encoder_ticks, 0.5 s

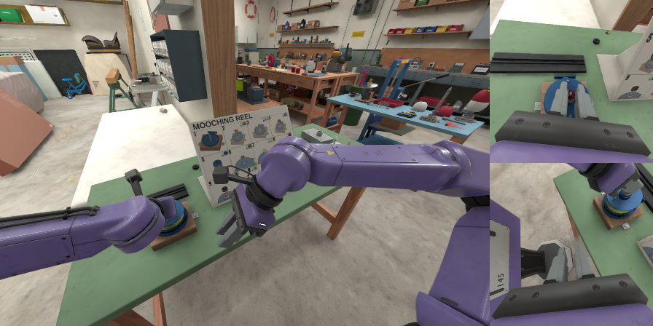R joints 140 53 70 130 122 65 -41, 333 -28 162, -1 58 -81, 100 1 0, 18. L joints 135 44 60 132 38 85 72, 507 133 114, 78 5 -63, 7 -100 0, 18. Torso joints 613. Base. Camera 134 -22 495, 79 -20 -58, -25 -97 0
3637,2646,2849,3525,3433,2783,1580,18,3585,2552,2733,3552,2484,3017,2869,18,613,0,0,2048

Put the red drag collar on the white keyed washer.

3638,2647,2849,3525,3433,2784,1580,18,3584,2552,2732,3551,2488,3016,2865,28,612,0,0,2048
